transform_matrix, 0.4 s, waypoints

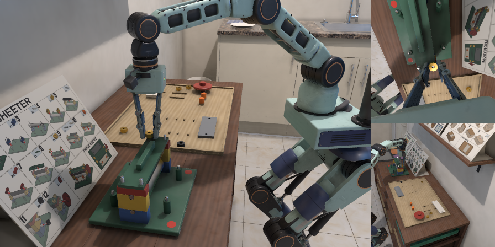R 631 228 144, 0 0 -100, 98 -18 0, 24. Base. Camera 607 1026 548, -9 -90 -44, -99 10 -1
matrix: 0.179 0.984 0.004 0.631 0.984 -0.179 0.003 0.228 0.003 0.003 -1.000 0.144; gripper: 0.024
base: 0.000 0.000 0.000

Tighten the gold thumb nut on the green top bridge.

matrix: 0.720 0.694 0.004 0.631 0.694 -0.720 0.001 0.226 0.004 0.002 -1.000 0.146; gripper: 0.037
